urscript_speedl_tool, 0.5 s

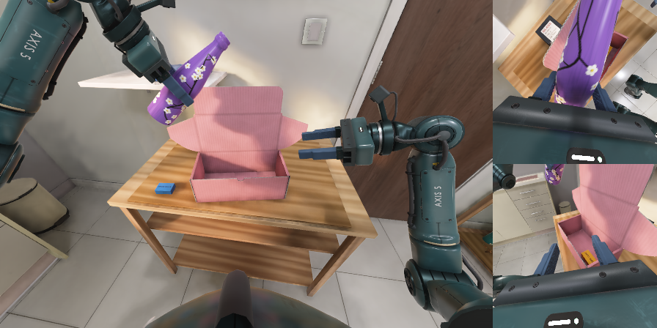R 141 208 332, -88 32 34, 33 -9 94, 62. L -147 109 409, 38 83 41, 39 25 -88, 63. Base. Head -3 39. Camera 452, 0 63 78, 100 0 0

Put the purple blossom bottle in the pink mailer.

speedl(in_tool([0.000, 0.217, -0.012, 0.23, -0.60, -0.19]), a=5) # right
rq_move(196) # right
speedl(in_tool([0.023, 0.078, 0.194, -0.16, -0.62, 0.17]), a=5) # left
rq_move(115) # left
set_base([0.000, 0.000, 0.000])
set_head([0.00, 0.00])
